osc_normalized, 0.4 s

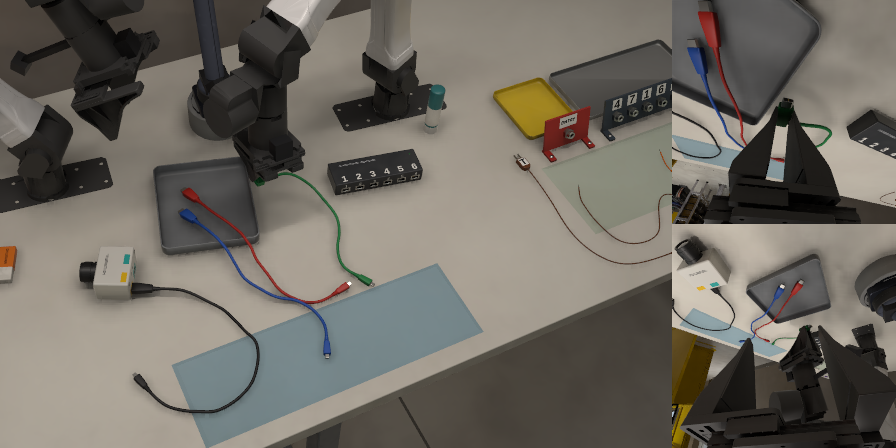R 136 -178 192, 25 37 -89, -91 41 -8, 75. L 192 9 66, 19 -4 -98, -18 98 -7, 14. Camera 1041 -243 1063, -56 26 -78, 36 93 6

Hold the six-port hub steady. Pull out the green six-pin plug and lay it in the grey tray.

[-0.013, -0.068, 0.037, -0.003, -0.011, -0.007, -0.99, -0.234, -0.364, -0.161, 0.062, 0.034, 0.084, 0.88]
